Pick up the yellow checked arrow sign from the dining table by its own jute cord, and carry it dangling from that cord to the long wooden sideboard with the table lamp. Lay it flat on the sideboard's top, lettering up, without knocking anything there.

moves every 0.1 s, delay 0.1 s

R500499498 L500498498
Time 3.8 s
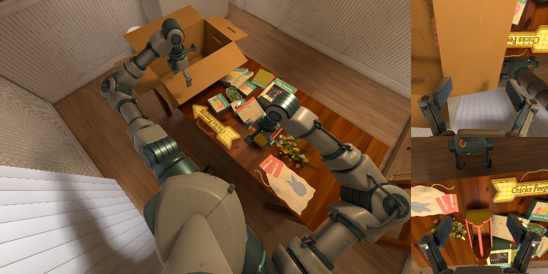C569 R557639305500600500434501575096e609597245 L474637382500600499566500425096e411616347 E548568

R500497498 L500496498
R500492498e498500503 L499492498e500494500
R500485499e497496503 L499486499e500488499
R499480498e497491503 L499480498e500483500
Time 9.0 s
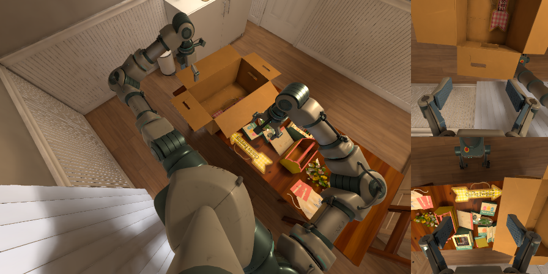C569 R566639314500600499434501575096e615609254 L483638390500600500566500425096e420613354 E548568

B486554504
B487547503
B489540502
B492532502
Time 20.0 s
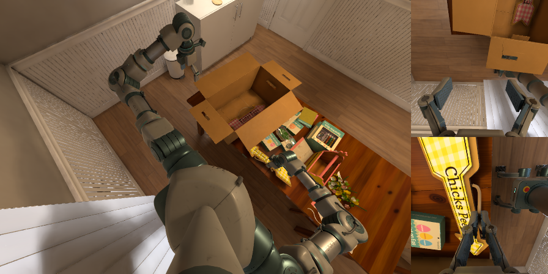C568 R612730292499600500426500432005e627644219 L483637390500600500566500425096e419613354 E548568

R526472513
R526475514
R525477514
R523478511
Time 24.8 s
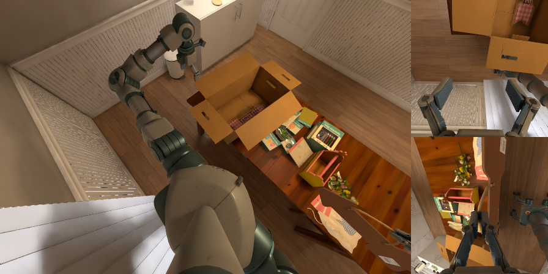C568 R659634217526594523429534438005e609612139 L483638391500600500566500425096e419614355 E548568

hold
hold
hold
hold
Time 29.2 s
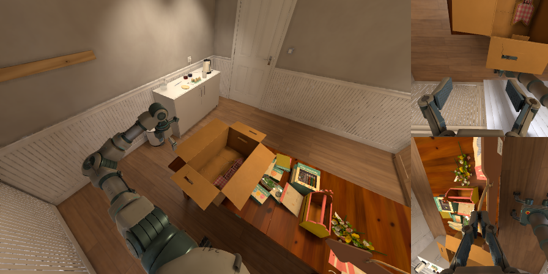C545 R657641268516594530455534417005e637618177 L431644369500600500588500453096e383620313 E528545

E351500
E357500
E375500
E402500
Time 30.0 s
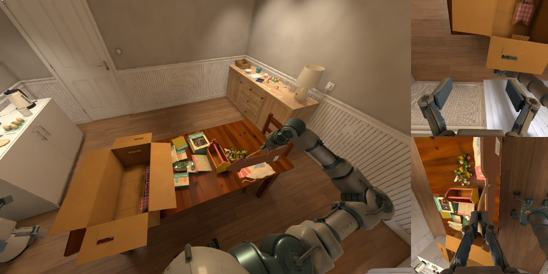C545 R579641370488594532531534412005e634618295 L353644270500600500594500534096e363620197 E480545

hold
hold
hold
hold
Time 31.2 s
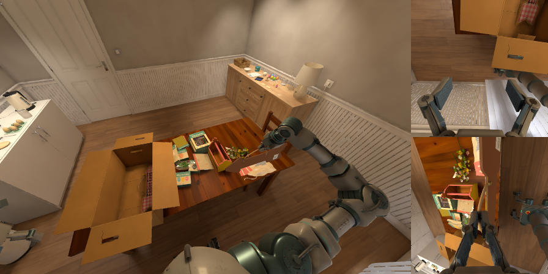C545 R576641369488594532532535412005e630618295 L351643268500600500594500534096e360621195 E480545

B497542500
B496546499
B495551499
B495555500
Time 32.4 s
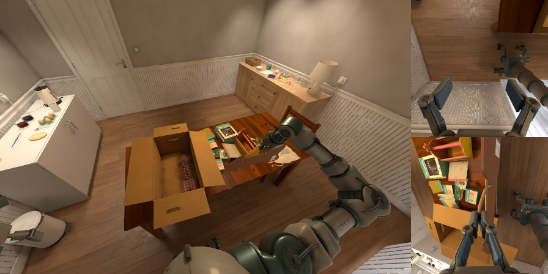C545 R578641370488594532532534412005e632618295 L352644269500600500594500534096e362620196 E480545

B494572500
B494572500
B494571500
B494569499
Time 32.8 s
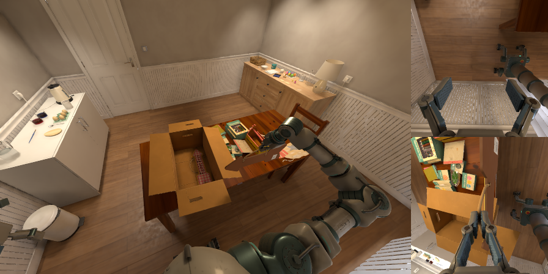C545 R579641370488594532532534412005e633618295 L353644269500600500594500534096e363620196 E480545

B494566499
B494564500
B495560500
B495556500
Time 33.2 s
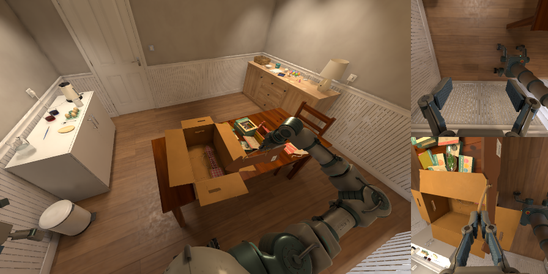C545 R579640370489594533532534412005e634618296 L353644269500600500594500534096e364620197 E480545

B495552500
B496548500
B497543500
B497538500
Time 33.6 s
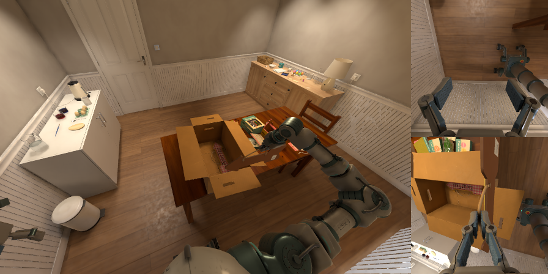C545 R579640371489594533532535412005e635618296 L354644269500600500594500534096e364620197 E480545

B497532500
B497526500
B498520500
B499515500
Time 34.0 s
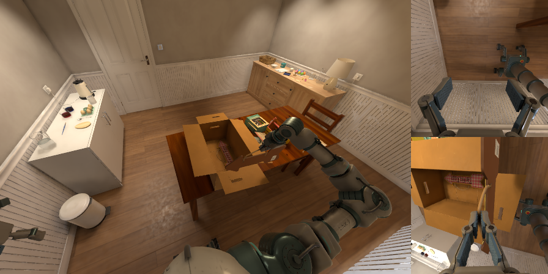C545 R580640371489594533532534412005e636618296 L354644270500600500594500534096e365619197 E480545

B500508500
B501504500
B505505500
B511511500
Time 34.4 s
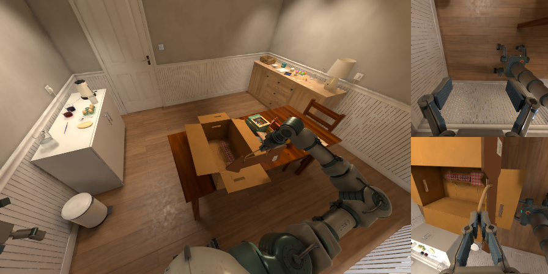C545 R580641371488594532532535412005e634618296 L354644270500600500594500534096e363619197 E480545

B517518500
B523526499
B529532499
B535537500
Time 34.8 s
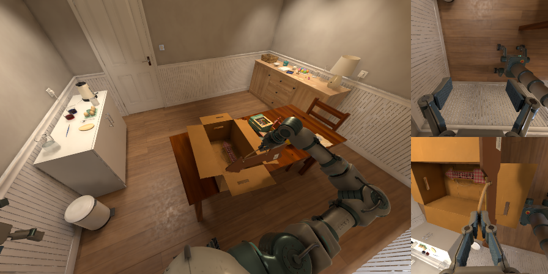C545 R576641370488594532531535412005e629618295 L350643269499600500594501534096e359620195 E480545

B539541500
B542544500
B545546500
B547548500
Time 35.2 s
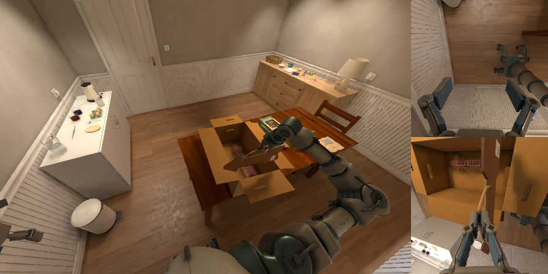C545 R577640370488594533532535412005e632618296 L352644269500600500594500534096e362620196 E480545

B548549500
B547549500
B546549500
B545547500
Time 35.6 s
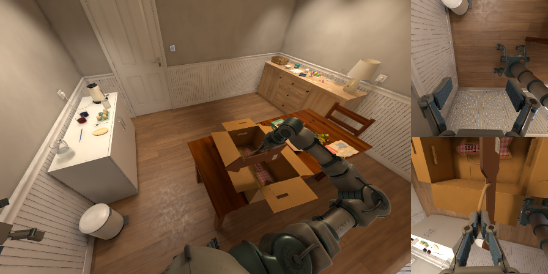C545 R579641370488594532532534412005e633618295 L353644269500600500594500534096e363620196 E480545

B542544500
B538540500
B534536500
B529531500
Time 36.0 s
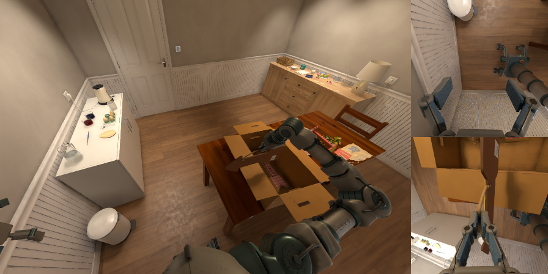C545 R579640370489594532532534412005e635618295 L354644269500600500594500534096e365620196 E480545

B524525500
B518518500
B511511500
B504505500
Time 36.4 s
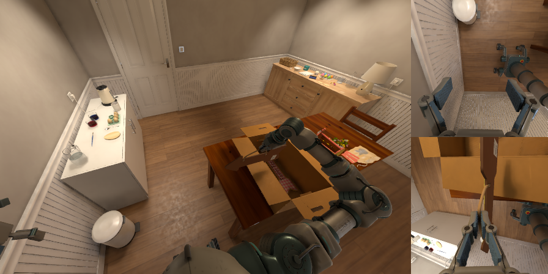C545 R581640370489594532532534412005e637618294 L355645269501600500594500534096e366620196 E480545

B502501500
B505500500
B509500500
B513500500
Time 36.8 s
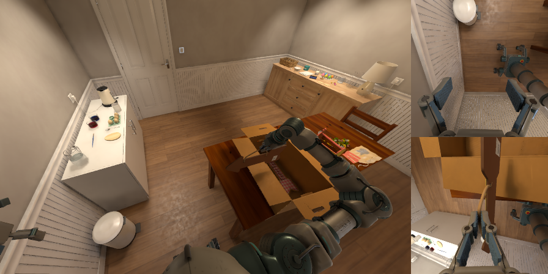C545 R579641371488594533532535412005e633618296 L353643270500600500594500534096e362620198 E480545

B518501500
B522501500
B526500500
B529500500
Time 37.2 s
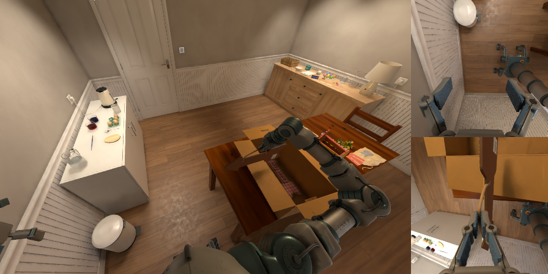C545 R578641370488594532532535412005e633618296 L353644269500600500594500534096e363620197 E480545

B533500500
B537499500
B541499500
B544500500
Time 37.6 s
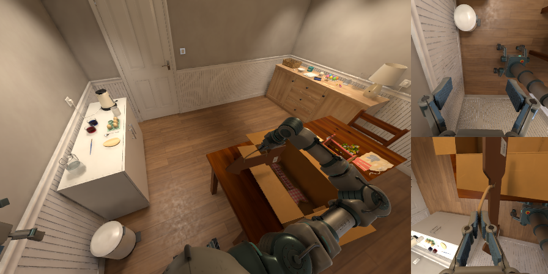C545 R579640371488594533532535412005e633618296 L353644269500600500594500534096e363620197 E480545

B547500500
B550500500
R500498499 B553500500
B556500500
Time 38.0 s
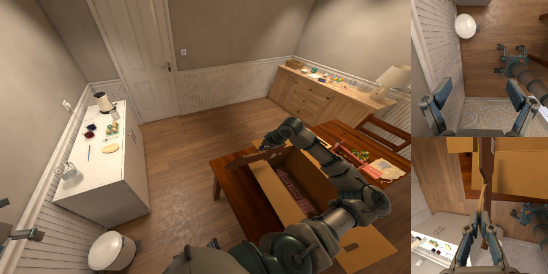C545 R578641370488594532532535412005e633618296 L353644269500600500594500534096e363620196 E480545

B559500500
B561500499
B563500499
B566500500
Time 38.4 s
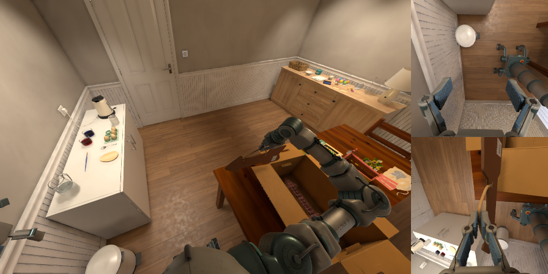C545 R579641370488594532532534412005e633618295 L353644269500600500594500534096e363620196 E480545

B568500500
B569500500
B570500500
B573500500
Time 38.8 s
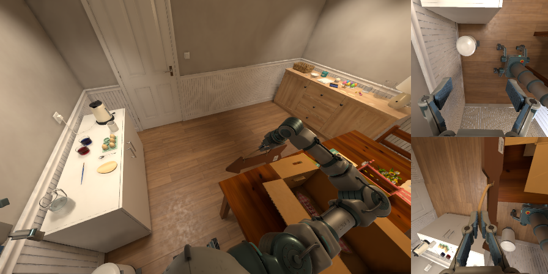C545 R579641370488594532532534412005e633618295 L353644269500600500594500534096e363620196 E480545

B574500500
B575500500
B575500500
B575500500
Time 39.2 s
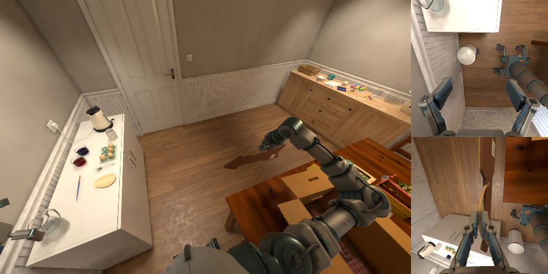C545 R579641370488594532532534412005e633618295 L353644269500600500594500534096e363620196 E480545

B575500500
B576500500
B576500499
B575500499
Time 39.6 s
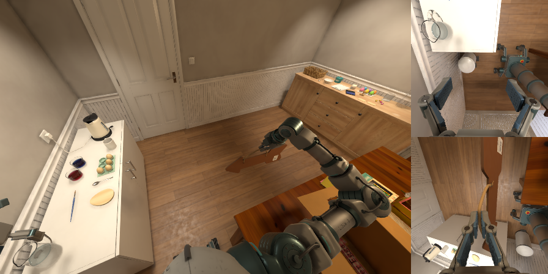C545 R579641370488594532532535412005e633618295 L353644269500600500594500534096e363620196 E480545

B575500500
B574500500
B573500500
B571500500
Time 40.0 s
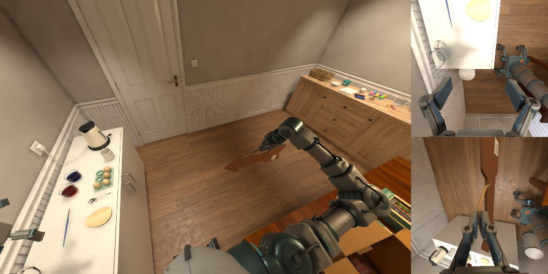C545 R579641370488594532532534412005e633618295 L353644269500600500594500534096e363620196 E480545

B570500500
B568500500
B566500500
B564500500
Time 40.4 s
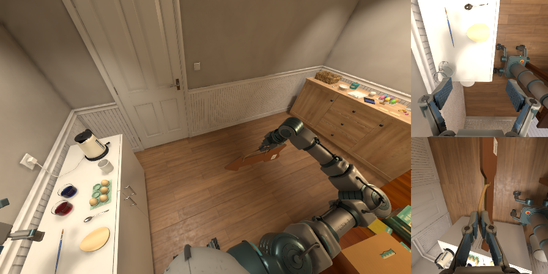C545 R579641370488594532532534412005e633618295 L353644269500600500594500534096e363620196 E480545

B562500500
B559500500
B557500500
B554500500
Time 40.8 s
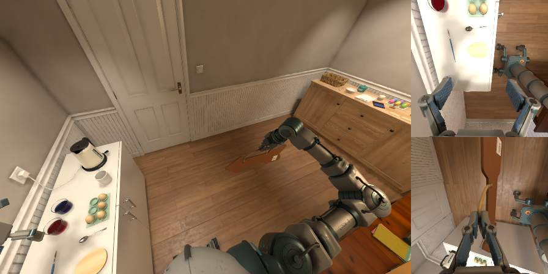C545 R579641370488594532532534412005e633618295 L353644269500600500594500534096e363620196 E480545

B551500500
B547500500
B545500499
B541500499
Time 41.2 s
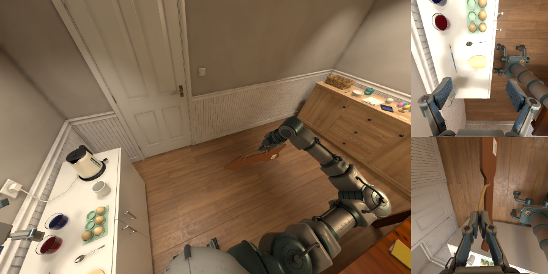C545 R579641370488594532532534412005e634618295 L353644269500600500594500534096e363620196 E480545

B538500500
B534500500
B530500500
B526500500
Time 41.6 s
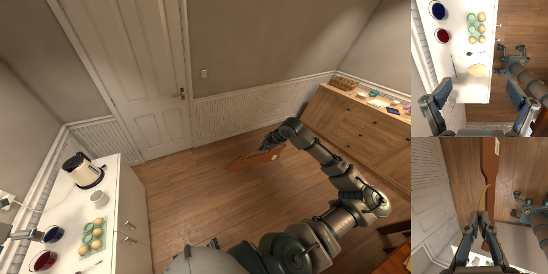C545 R579641370488594532532534412005e634618294 L353644269500600500594500534096e363620195 E480545

B523500500
B519500500
B514500500
B510500500
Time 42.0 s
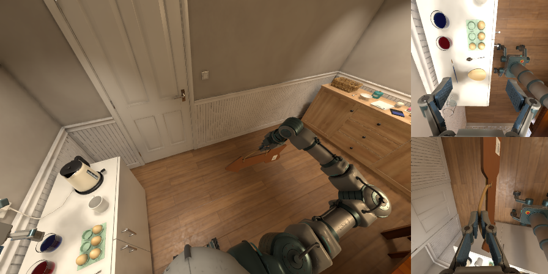C545 R579641370488594532532534412005e634618294 L353644269500600500594500534096e363620195 E480545

B507500500
hold
B502500497
B503499491
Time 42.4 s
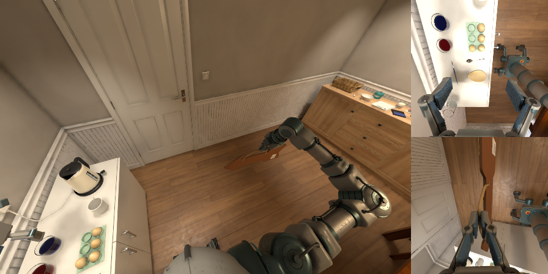C545 R579641370488594532532534412005e633618295 L353644269500600500594500534096e363620196 E480545

B506499484
B509498477
B512497470
B515497464
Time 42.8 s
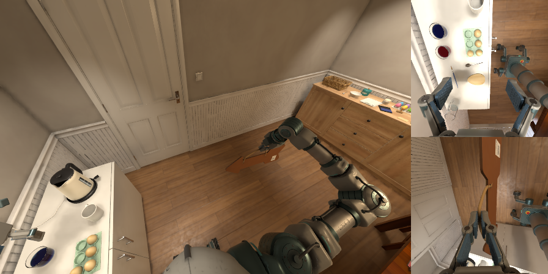C545 R579640371488594533532535412005e634618296 L353644269500600500594500534096e363620197 E480545

B517497458
B519496453
B521495447
B523495442
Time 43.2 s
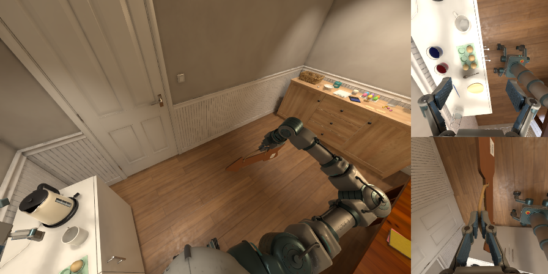C545 R579640370488594533532535412005e634618296 L353644269500600500594500534096e363620197 E480545

B525494437
B527494433
B529493429
B530493425
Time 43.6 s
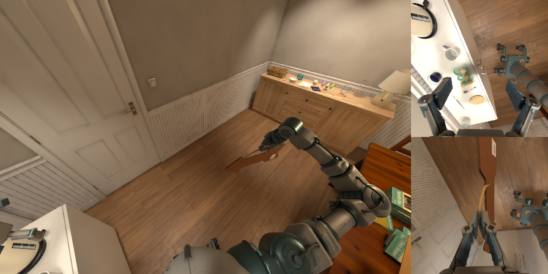C545 R579640370488594533532535412005e634618296 L353644269500600500594500534096e364620197 E480545

B531492422
B531492420
B532492418
B533492417
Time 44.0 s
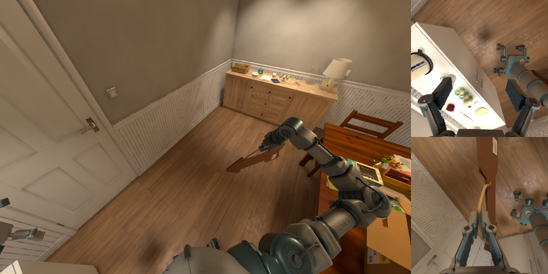C545 R579640370488594533532535412005e634618295 L353644269500600500594500534096e364620196 E480545

B534491416
B534491415
B533492416
B533492417
